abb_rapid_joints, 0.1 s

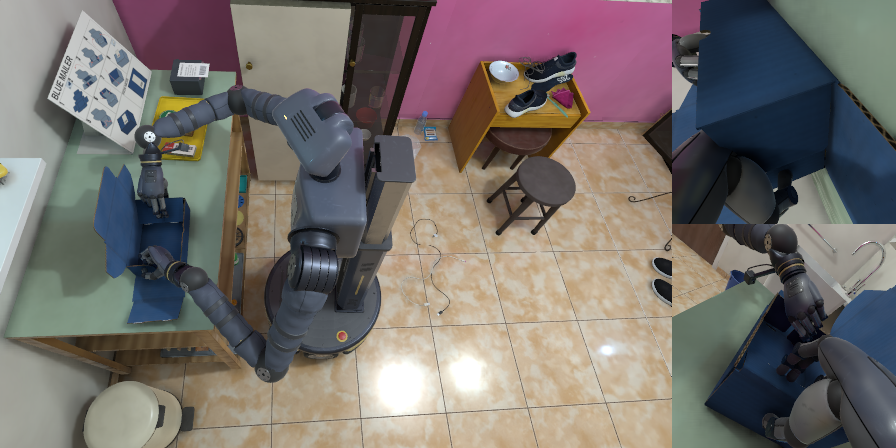R joints 65 37 -68 81 114 -67 -65, 541 -80 62, -2 24 -97, -10 96 24, 46, tips 15 18 124, 23 79 125, 6 79 125, -10 40 63, -21 39 57. L joints 17 33 -35 117 14 -41 -50, 577 123 50, 90 18 -40, -20 98 0, 0, tips 18 -36 106, 20 -50 105, 6 -46 62, -10 -43 55, -22 -42 50. Torso joints 603. Base. Camera 88 562 1184, -8 -47 -88, -100 1 8
T_ROB_R: MoveAbsJ [65.0,37.1,-67.6,81.1,114.4,-66.8,-65.0], vmax, fine, tool0;
T_ROB_R: g_MoveTo 45.8;
T_ROB_R: Set_thumb [15.4,17.8,124.0];
T_ROB_R: Set_index [23.2,78.5,125.1];
T_ROB_R: Set_middle [6.3,78.7,124.9];
T_ROB_R: Set_ring [-9.7,40.2,63.1];
T_ROB_R: Set_little [-21.0,39.5,57.1];
T_ROB_L: MoveAbsJ [17.1,33.1,-34.7,117.2,13.9,-41.0,-50.2], vmax, fine, tool0;
T_ROB_L: g_MoveTo 0.0;
T_ROB_L: Set_thumb [18.0,-36.1,106.2];
T_ROB_L: Set_index [19.7,-50.3,105.2];
T_ROB_L: Set_middle [6.0,-46.2,61.7];
T_ROB_L: Set_ring [-10.3,-42.6,55.5];
T_ROB_L: Set_little [-22.2,-42.2,50.4];
Set_torso [603.4];
Set_base [0.0,0.0,0.0];

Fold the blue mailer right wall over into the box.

T_ROB_R: MoveAbsJ [67.8,36.2,-70.9,81.8,110.3,-67.3,-61.0], vmax, fine, tool0;
T_ROB_R: g_MoveTo 37.7;
T_ROB_R: Set_thumb [15.4,22.8,124.0];
T_ROB_R: Set_index [23.1,75.0,125.1];
T_ROB_R: Set_middle [6.3,74.7,124.9];
T_ROB_R: Set_ring [-9.8,40.3,63.0];
T_ROB_R: Set_little [-20.5,39.5,56.8];
T_ROB_L: MoveAbsJ [16.1,32.9,-34.5,116.4,12.4,-38.8,-50.5], vmax, fine, tool0;
T_ROB_L: Set_thumb [21.1,-55.0,92.2];
T_ROB_L: Set_index [21.8,-40.9,99.7];
T_ROB_L: Set_middle [6.2,-45.4,62.3];
T_ROB_L: Set_ring [-10.6,-42.0,55.8];
T_ROB_L: Set_little [-21.6,-41.7,50.9];
